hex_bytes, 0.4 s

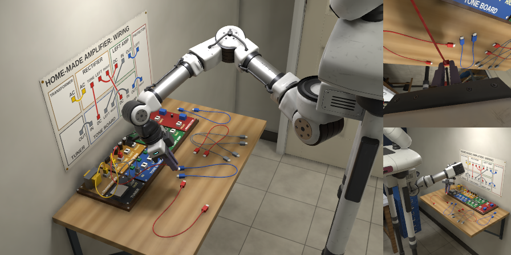R -79 848 957, 44 90 1, -3 0 100, 13. Base. Camera 959, -2 59 81, 100 3 0

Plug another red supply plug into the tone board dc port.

86F98B57D6FDC153D5FFF800800800
